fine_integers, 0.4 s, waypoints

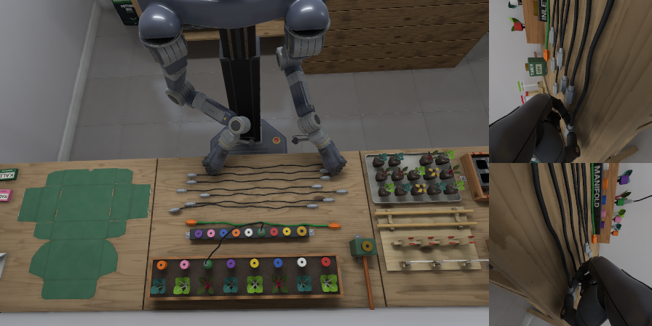R 307 -154 5, -12 -71 -69, 99 -10 -7, 2, tips 18 35 106, 18 59 107, 6 44 64, -10 41 57, -22 41 52. L 327 390 5, -4 72 -69, -100 1 7, 3, tips 18 -34 106, 20 -58 108, 7 -45 63, -10 -42 56, -22 -42 51. Base. Camera 760 55 1143, -37 -4 -93, 2 100 -5
30749,-15445,482,18437,17140,-8579,217,1822,3452,10644,1827,5925,10744,616,4412,6355,-961,4150,5659,-2154,4066,5159,32729,38955,476,-17309,17936,8137,272,1761,-3368,10635,1980,-5800,10789,666,-4480,6296,-974,-4225,5638,-2188,-4168,5122,0,0,0

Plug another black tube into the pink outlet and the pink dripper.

30803,-14804,3371,19692,18224,-7154,17,1800,3975,10321,1931,5400,10564,617,4502,6260,-1076,4383,5512,-2153,4164,5081,32713,38339,3324,-18573,19034,6878,24,1860,-3560,10440,1903,-5509,10592,667,-4432,6330,-1074,-4291,5564,-2132,-4106,5142,1,-1,-2
